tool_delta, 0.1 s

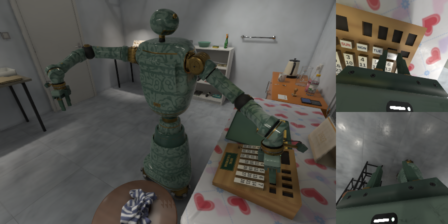R -631 445 890, 0 100 0, -1 0 100, 55. L 398 515 421, 23 96 -14, -51 0 -86, 26. Base. Camera 1369, 0 48 88, 100 1 0

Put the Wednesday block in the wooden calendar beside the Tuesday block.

R500500500 L500500505500499500490
